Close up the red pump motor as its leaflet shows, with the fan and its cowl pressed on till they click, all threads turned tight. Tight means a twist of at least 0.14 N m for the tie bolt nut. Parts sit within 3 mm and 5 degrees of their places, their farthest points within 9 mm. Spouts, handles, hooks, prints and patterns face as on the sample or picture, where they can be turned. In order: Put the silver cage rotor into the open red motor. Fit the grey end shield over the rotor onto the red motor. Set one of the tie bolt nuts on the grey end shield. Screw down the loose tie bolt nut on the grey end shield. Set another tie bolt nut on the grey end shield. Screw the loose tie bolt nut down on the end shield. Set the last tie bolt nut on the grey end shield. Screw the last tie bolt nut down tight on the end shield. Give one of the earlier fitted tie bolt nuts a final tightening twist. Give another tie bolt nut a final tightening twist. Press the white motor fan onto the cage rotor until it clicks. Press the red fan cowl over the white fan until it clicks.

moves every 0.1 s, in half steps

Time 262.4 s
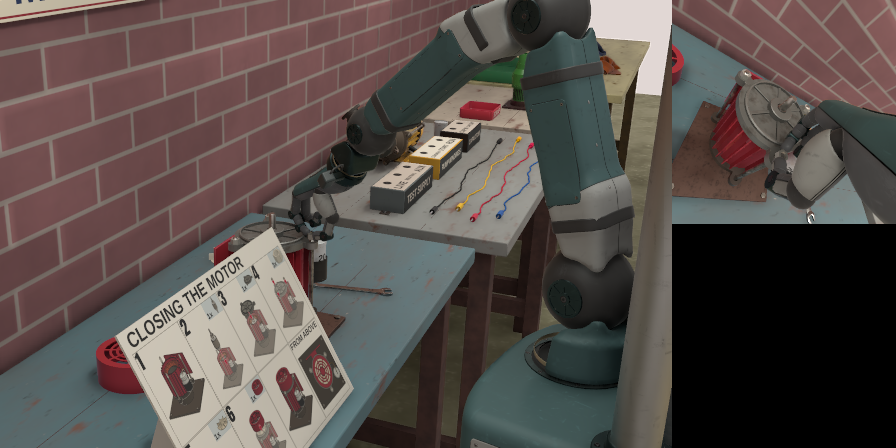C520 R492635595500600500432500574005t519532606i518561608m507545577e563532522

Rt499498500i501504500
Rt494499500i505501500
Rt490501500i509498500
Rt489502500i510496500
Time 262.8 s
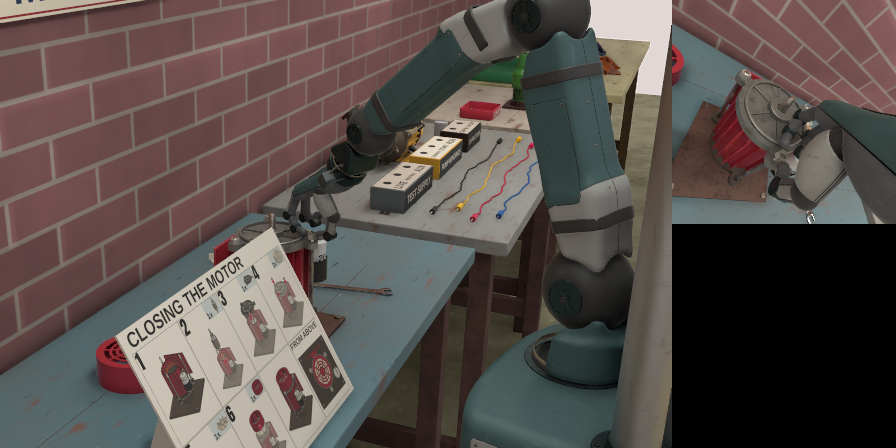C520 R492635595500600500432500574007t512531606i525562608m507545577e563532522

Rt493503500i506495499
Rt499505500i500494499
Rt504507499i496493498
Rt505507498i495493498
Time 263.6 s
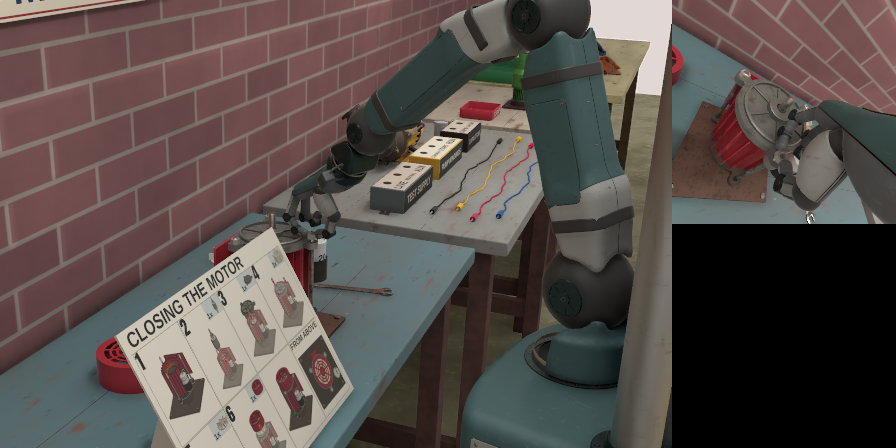C520 R492635595500600501432500574001t512535606i524557608m507545577e563532522

Rt506504498i496497498
Rt506504497i496496497
Rt505504497i496496497
Rt505504497
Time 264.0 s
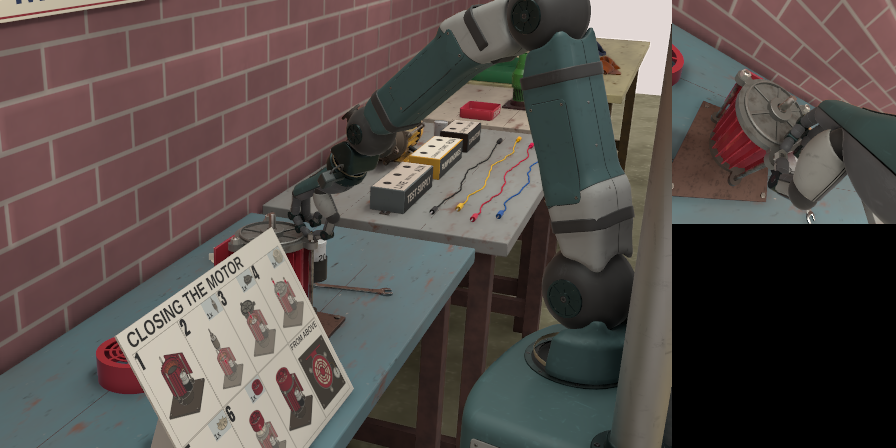C520 R492635595500600500432500574002t517535606i519558608m507545577e563532522

Rt504504498
Rt502498500i500503500
Rt501496500i499506500
Rt500497500
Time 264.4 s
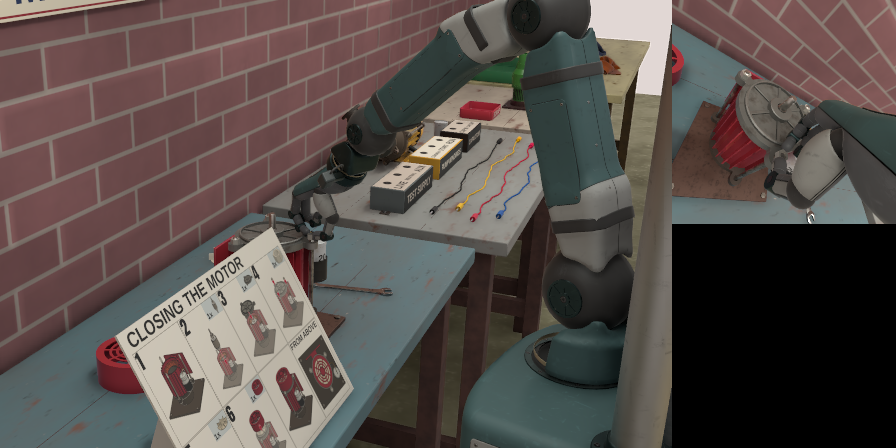C520 R492635595500600500432500574006t519532606i518562608m507545577e563532522

Rt496498500i503503500
Rt491500500i508499500
Rt488502501i510496500
Rt491503500
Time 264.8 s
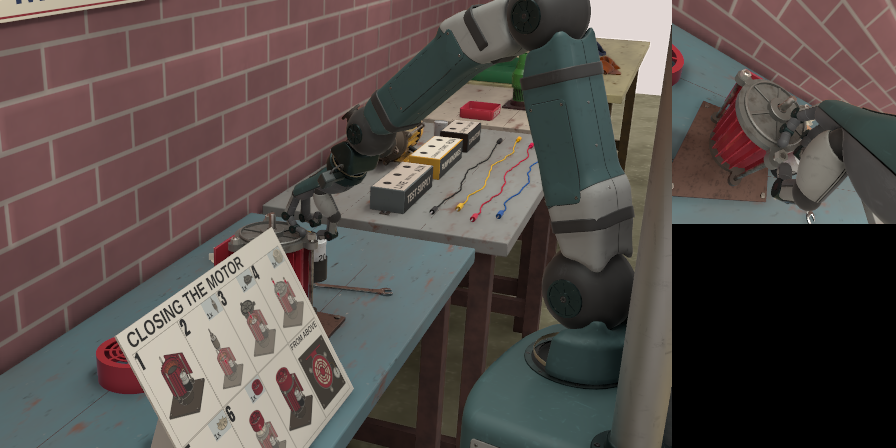C520 R492635595500600500432500574006t509532606i527561608m507545577e563532522

Rt497504500i503495499
Rt503506499i498494498
Rt505507499i496492498
Rt505505499
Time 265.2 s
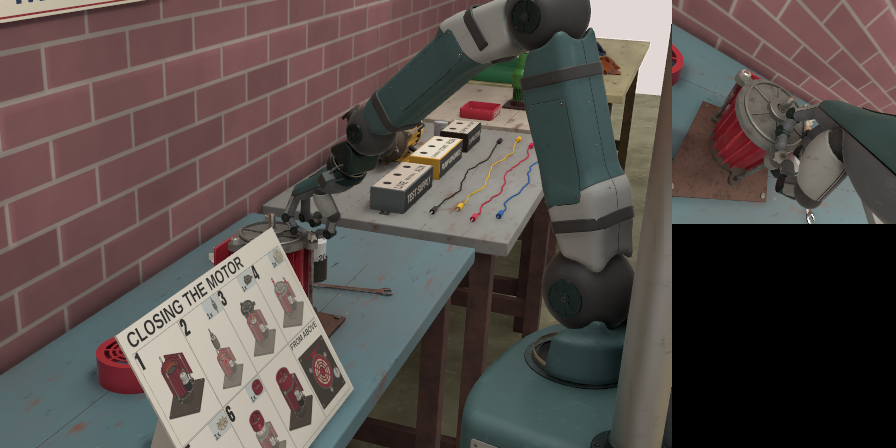C520 R492635595500600501432500574000t509537606i527556608m507545577e563532522

Ri497496499
Rt505503498i496497498
Rt506503498
Ri496497497
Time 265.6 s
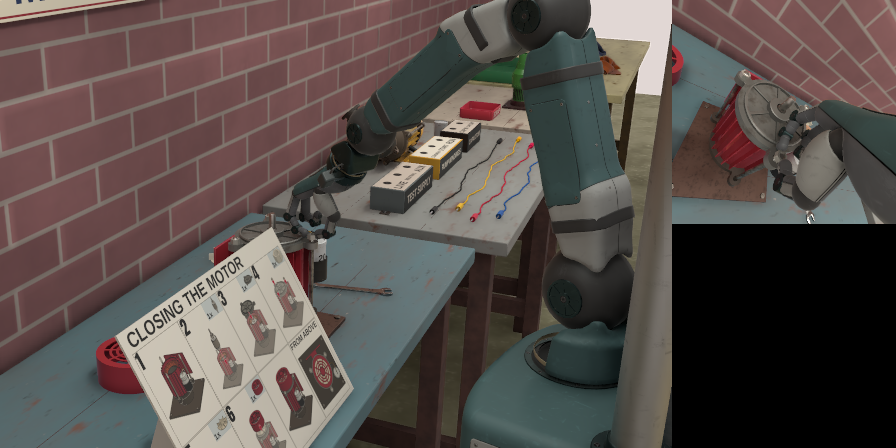C520 R492634595500600501432500574001t512535607i524557608m507545577e563532522

Rt506503497i496496497
Rt506504497i496496497
Rt505504498
Rt504504498i499496498
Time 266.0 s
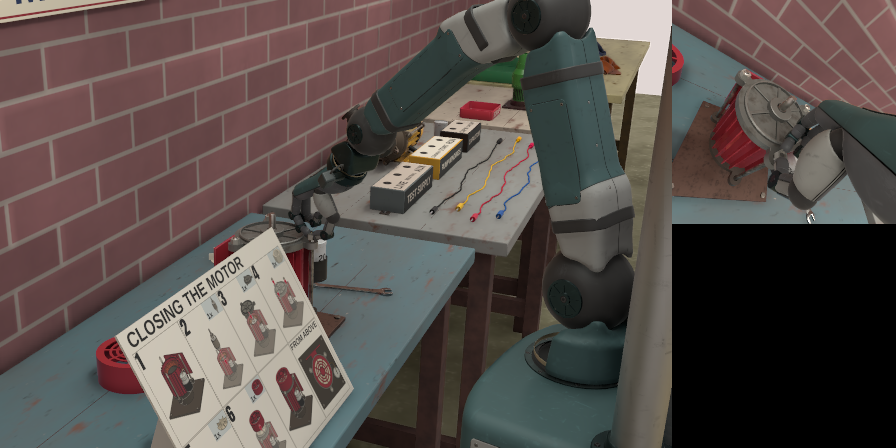C520 R492635595500600500432500574002t517535606i519558608m507545577e563532522

Rt502498500i499501500
Rt502497500i499505500
Rt501496500i499506500
Rt498498500i502504500
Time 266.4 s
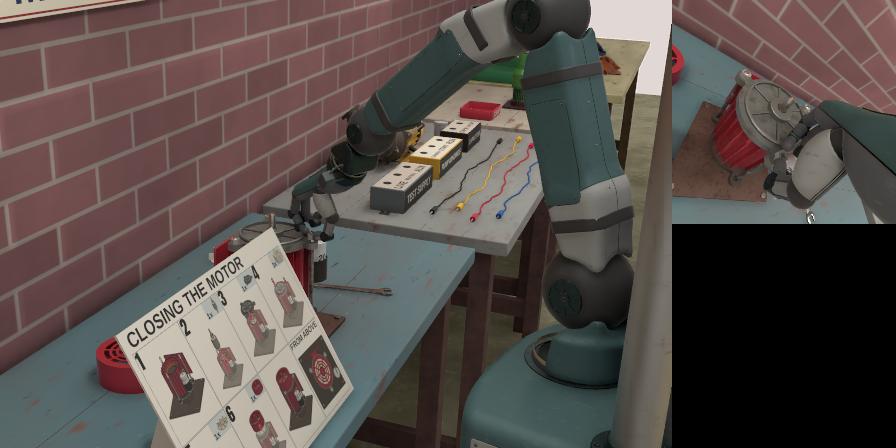C520 R492635595500600500432500574008t519531606i518563608m507545577e563532522

Rt493500500i506501500
Rt490502500i510497500
Rt490502500i509496500
Rt494503500i504495499
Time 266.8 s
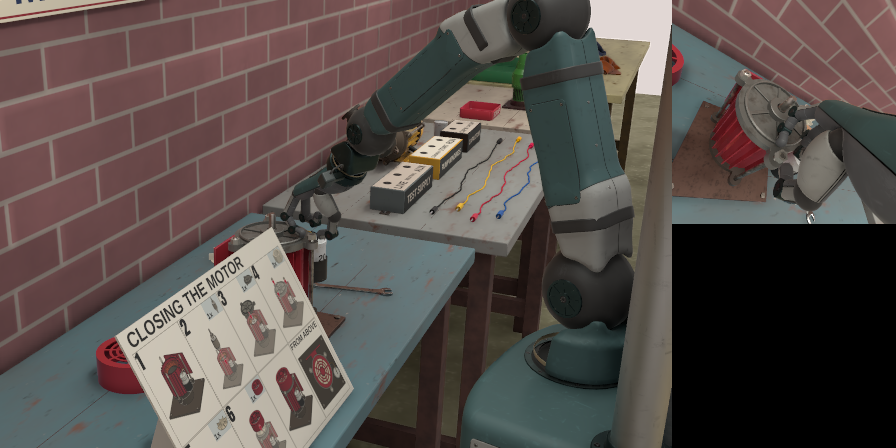C520 R492635595500600500432500574005t508533606i528560608m507545577e563532522

Rt500505500i499494499
Rt504507499i496493498
Rt506506499i496494498
hold
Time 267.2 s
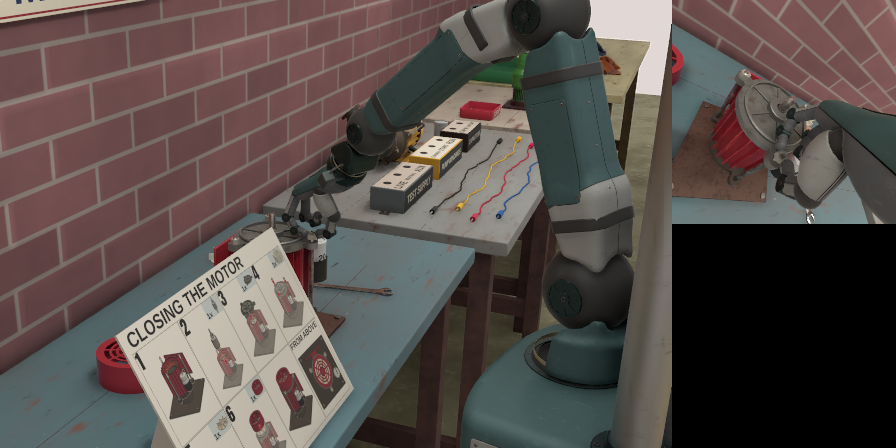C520 R492635595500600501432500574000t510537606i526556608m507545577e563532522

Ri497496498
Rt505503498i496496498
Rt506503498
Rt507503497i496496497
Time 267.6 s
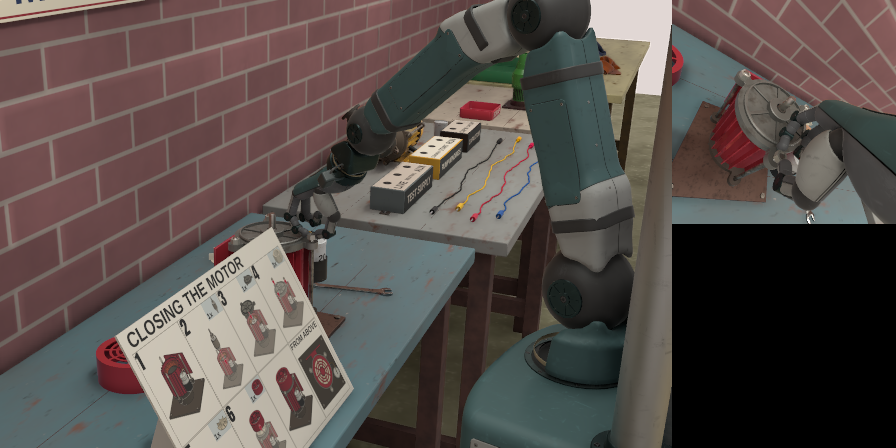C520 R492635595500600500432500574001t512536607i524557608m507545577e563532522

Rt506503497i496496497
Rt506504497
Rt505504498
Rt503498500i499501500
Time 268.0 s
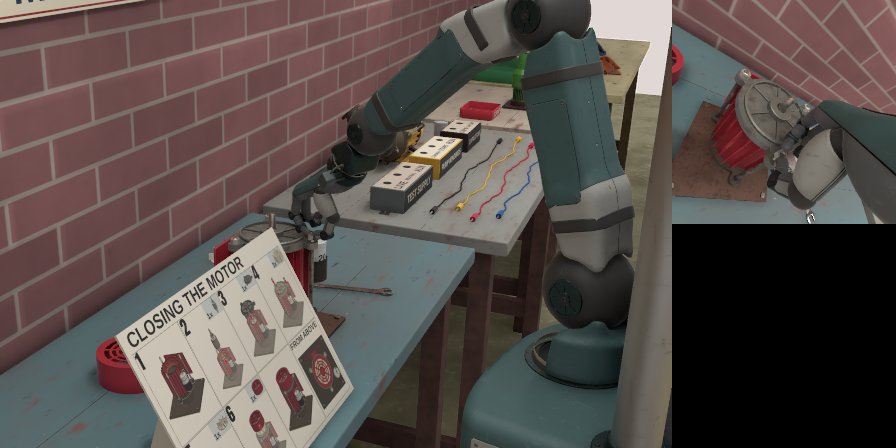C520 R492635595500600500432500574002t518534606i519558608m507545577e563532522

Ri499503500
Rt502497500i499506500
Rt499497500
Rt495498500i504502500
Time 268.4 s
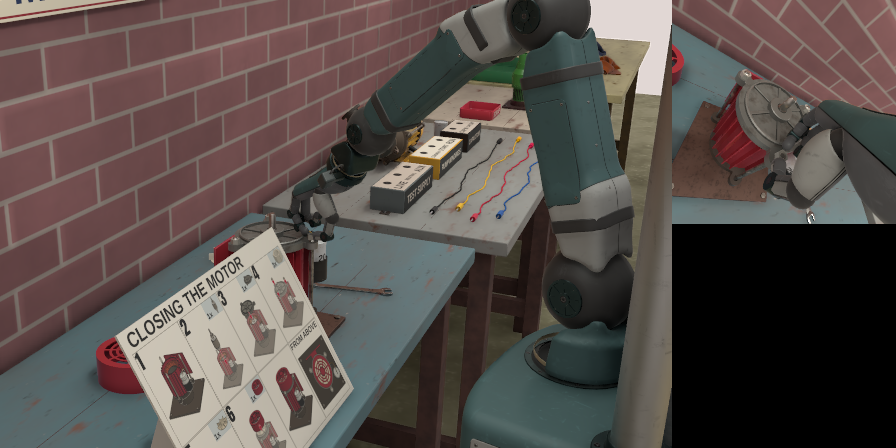C520 R492635595500600500432500574007t519531606i518563608m507545577e563532522

Rt490500500i508498500
Rt489502501i510496500
Rt492503500i507495499
Rt498505500i502495499
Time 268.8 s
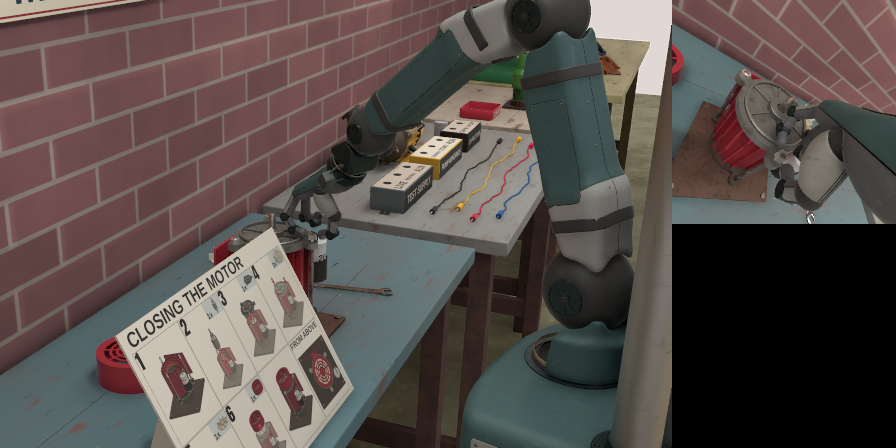C520 R492635595500600500432500574004t507533606i529559608m507545577e563532522

Rt503507499i497493499
Rt505508498i495493498
Rt505504499
hold
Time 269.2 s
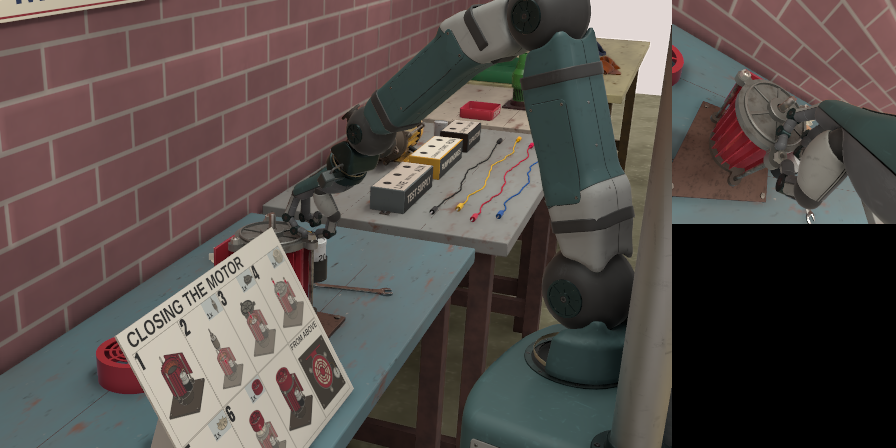C520 R492635595500600501432500574000t509537606i526556608m507545577e563532522

Rt505503498i496496497
Rt506503498
Rt506503498i495496497
Rt506503498i496496497
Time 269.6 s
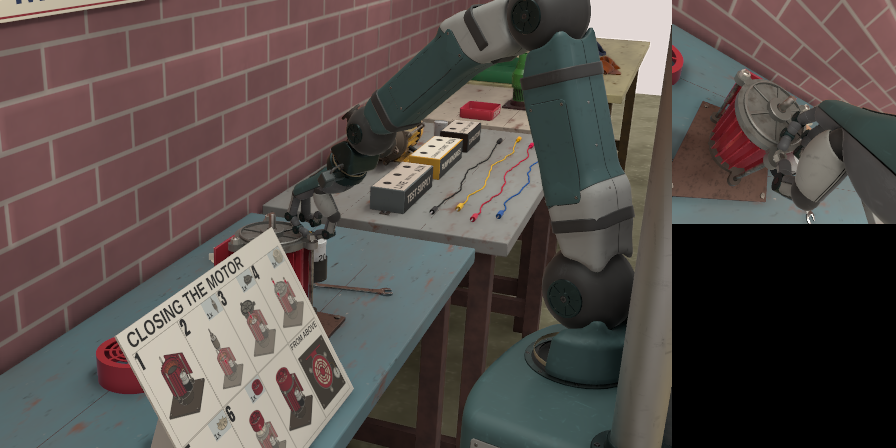C520 R492635595500600500432500574001t514535606i522558609m507545577e563532522

Rt506504497i496496497
Rt505504497
Rt505504498
Rt502498500i500502500
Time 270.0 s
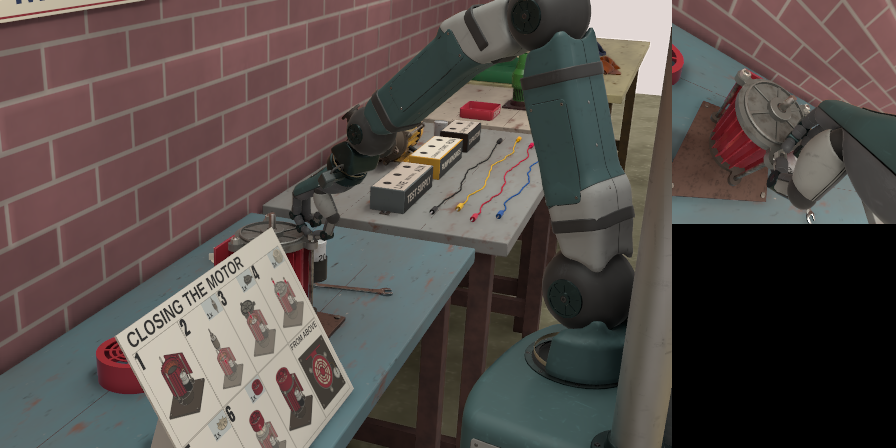C520 R492635595500600500432500574002t518535606i518558608m507545577e563532522

Rt502497500i500505500
Rt500496500i499505500
Rt497498500i502504500
Rt492500500i507500500
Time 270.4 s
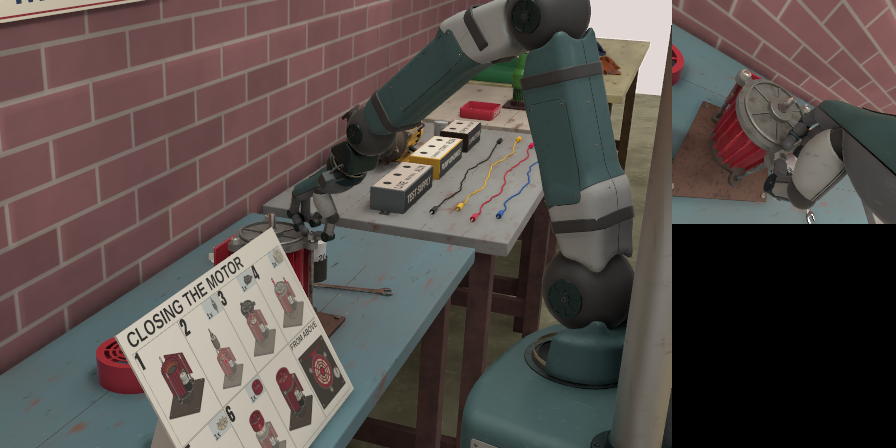C520 R492635595500600500432500574008t517531606i519564608m507545577e563532522

Rt489502500i510497500
Rt490502501i508496500
Rt495503500i503495499
Rt501506499i498494498
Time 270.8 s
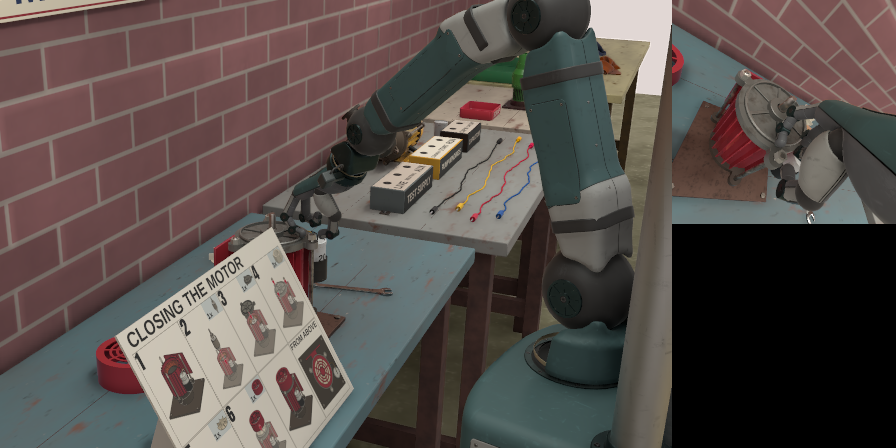C520 R492635595500600500432500574003t507534606i528559608m507545577e563532522

Rt505508498i496492498
Rt506506499
Ri497496499
Rt505503499
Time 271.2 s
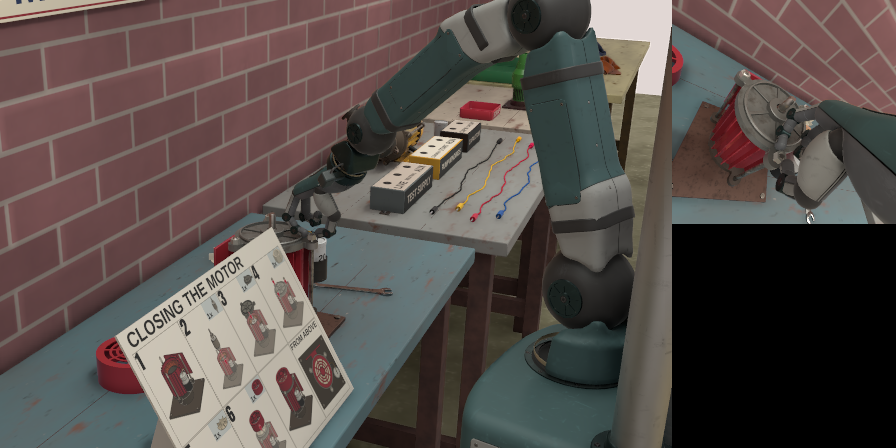C520 R492634595500600501432500574000t509537606i526556608m507545577e563532522

Rt506502498i496496497
Ri496496497
Rt507503498i496496497
Rt507504498i496496497
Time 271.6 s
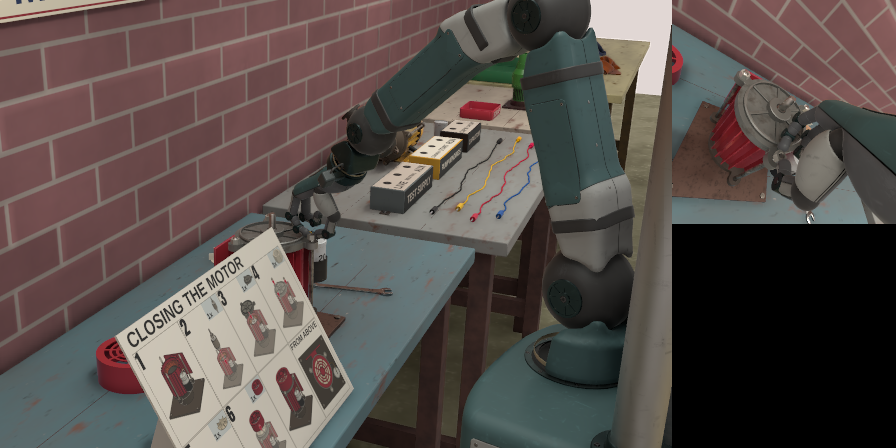C520 R492634596500600500432500574001t513535606i522558608m507545577e563532522

hold
Rt505504498
Rt503498500i499501500
Rt503497500i499504500
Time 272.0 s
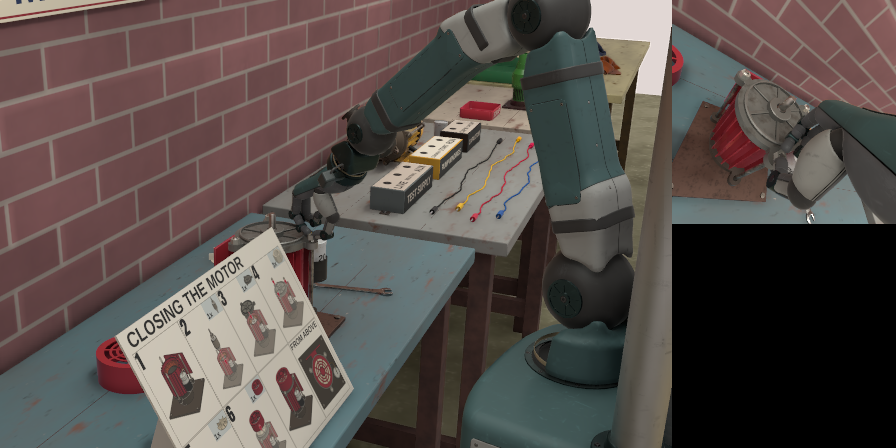C520 R492635595500600500432500574003t518534606i519559608m507545577e563532522

Rt502496500i499506500
Rt499498500i501504500
Rt494499500i505502500
Rt489501500i509498500
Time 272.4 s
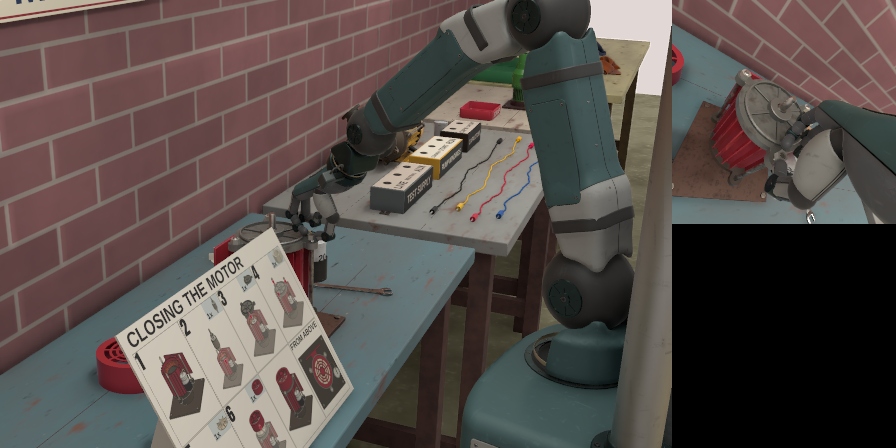C520 R492635595500600500432500574008t516531606i521563608m507545577e563532522

Rt489502500i510496500
Rt493503500i505495499
Rt499505500i500494499
Rt504507499i496493498
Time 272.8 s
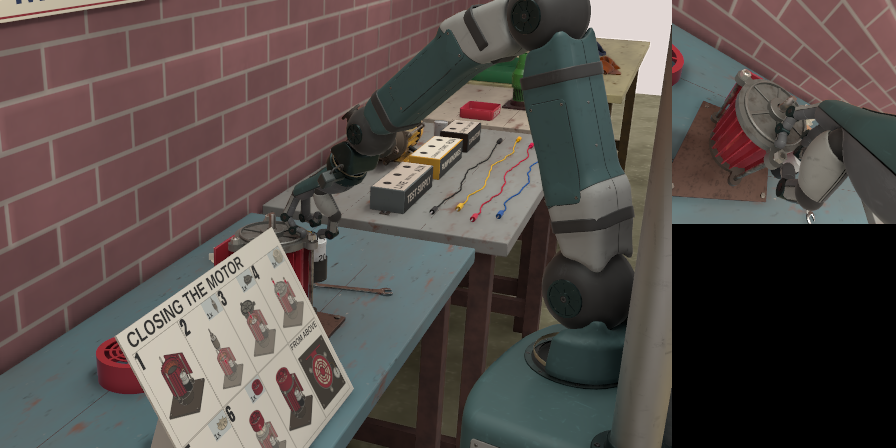C520 R492635595500600500432500574002t507534606i528558608m507545577e563532522

Rt505507498i496493498
Rt505504499i497496499
Ri497496498
Rt505503498i496496497
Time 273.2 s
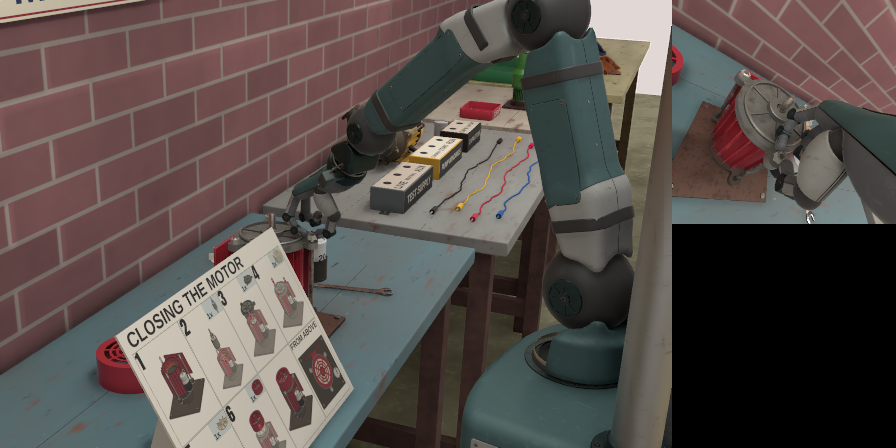C520 R492634595500600501432500574000t510536606i526556608m507545577e563532522

Rt506503498i496497497
Rt506503497i495497497
Rt507504497
Rt506504498i497496498
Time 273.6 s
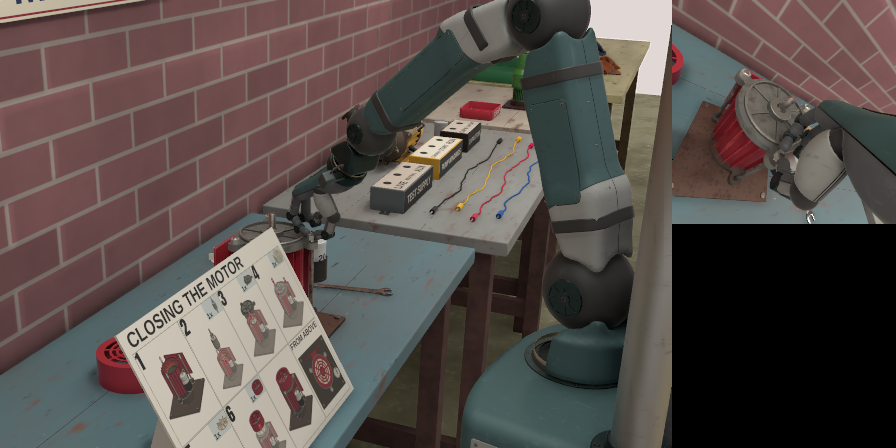C520 R492635595500600500432500574001t516535606i520558608m507545577e563532523

Rt505504498
Rt504504498
Rt502498500i499502500
Rt502496500i499505500
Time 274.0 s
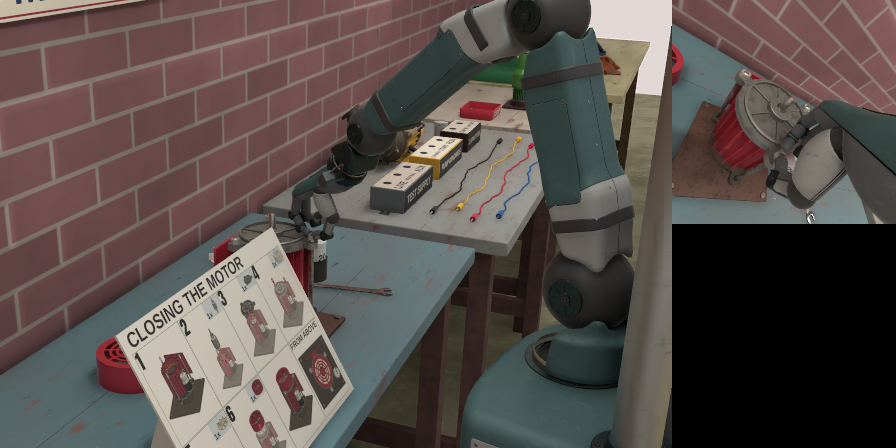C520 R492635595500600500432500574003t519534606i519559608m507545577e563532522

Rt500496501
Rt496498500i503503500
Rt491500500i507500500
Rt489502500i510497500
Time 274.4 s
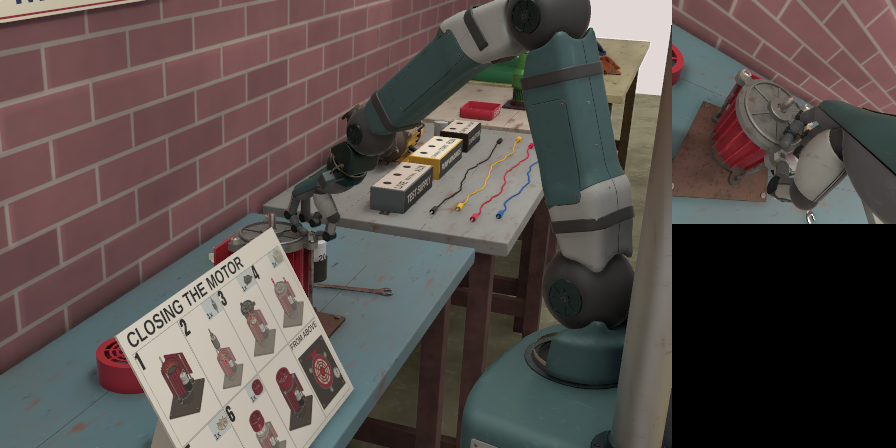C520 R492635595500600500432500574007t513531606i523563608m507545577e563532522

Rt491503500i507496499
Rt497504500i503495499
Rt502506499i498493498
Rt505507498i496492498
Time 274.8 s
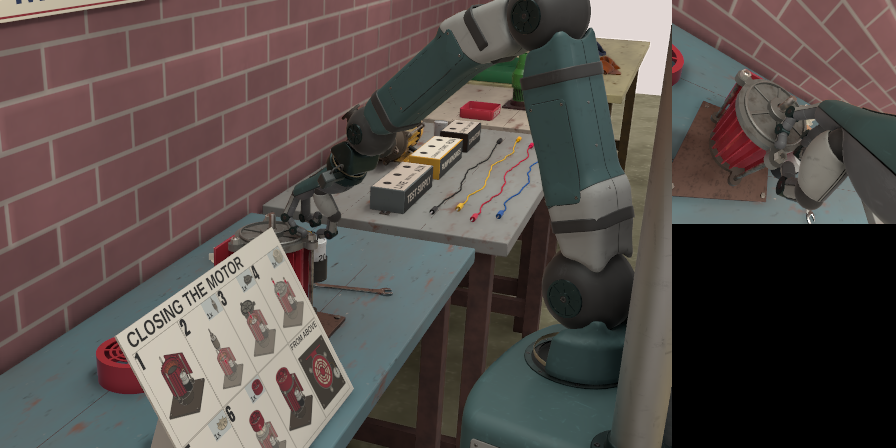C520 R492635595500600500432500574000t509537606i527556607m507545577e563532522

Rt505505499i496495499
hold
Rt505503499i496497498
Rt506503498i496496497
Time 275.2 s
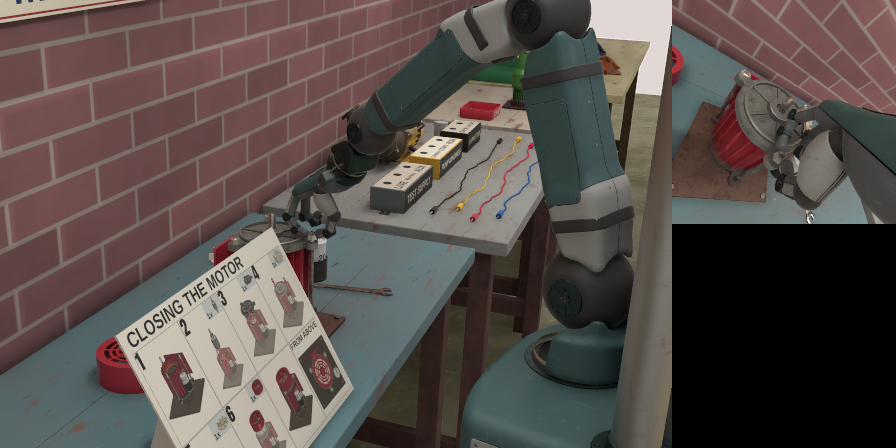C520 R492634595500600501432500574000t510536606i525557608m507545577e563532522

Rt507503498i496496497
Ri496496497
Rt506504497i496496497
Rt505504497
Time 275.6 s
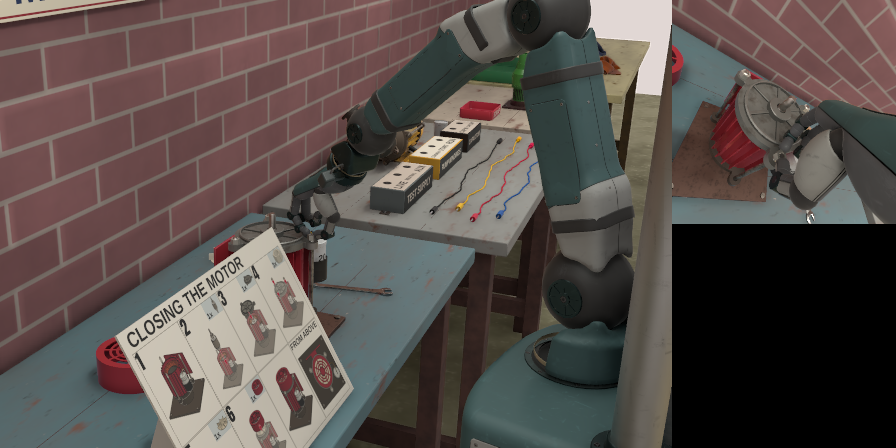C520 R492635595500600500432500574001t515535606i520558608m507545577e563532522

Rt505504498
Rt502498500i499501500
Rt502497500i499505500
Rt501496500i499506500
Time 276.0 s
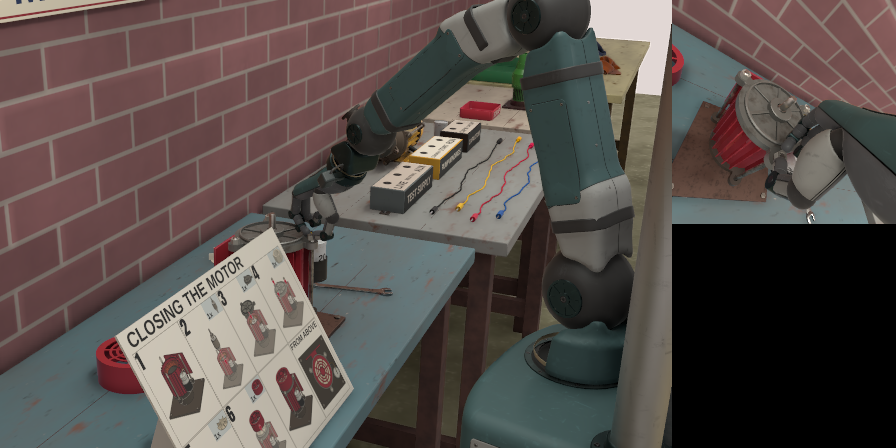C520 R492635595500600500432500574005t519533606i518561608m507545577e563532522

Rt498497500i501504500
Rt493499500i506501500
Rt490501500i510497500
Rt490503501i510496500
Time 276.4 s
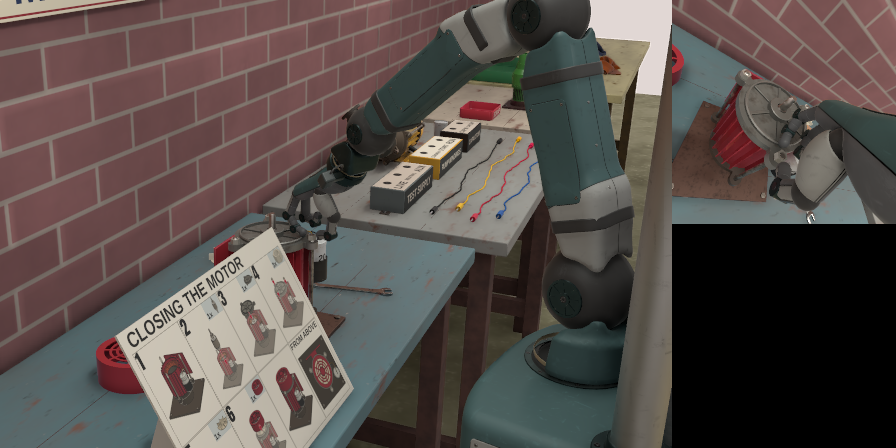C520 R492635595500600500432500574007t511531606i526562608m507545577e563532522

Rt495503500i505495499
Rt500506500i499494499
Rt504507498i496493498
Rt505506499i495494498
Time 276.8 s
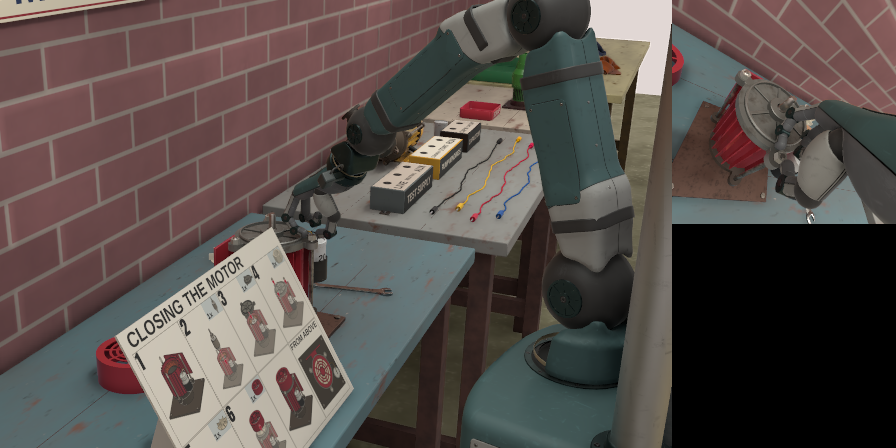C520 R492635595500600500432500574000t509537606i527556607m507545577e563532522

hold
Rt505503499
Rt505503498i497496498
Rt506503498i496496498
